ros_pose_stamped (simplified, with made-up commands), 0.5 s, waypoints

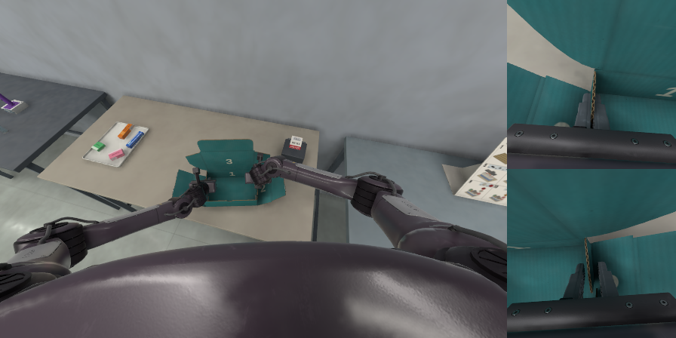R 507 -38 56, 39 2 -92, -1 -100 -3, 20. L 531 204 36, 72 0 -70, 0 -100 0, 2. Base. Camera 123 -3 789, 52 -3 -85, -5 -100 0
right_pose: {position: {x: 0.5072, y: -0.0378, z: 0.0560}, orientation: {x: -0.980, y: 0.007, z: -0.199, w: 0.014}}
right_gripper: {position: 0.0200}
left_pose: {position: {x: 0.5306, y: 0.2042, z: 0.0360}, orientation: {x: 0.921, y: 0.000, z: 0.390, w: 0.001}}
left_gripper: {position: 0.0022}
base: {forward: 0.0000, left: 0.0000, turn_left: 0.000}

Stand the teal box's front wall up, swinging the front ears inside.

right_pose: {position: {x: 0.4827, y: -0.1267, z: 0.1360}, orientation: {x: -0.975, y: 0.031, z: -0.133, w: 0.175}}
right_gripper: {position: 0.0100}
left_pose: {position: {x: 0.5266, y: 0.2043, z: 0.0280}, orientation: {x: 0.919, y: -0.001, z: 0.394, w: -0.002}}
left_gripper: {position: 0.0000}
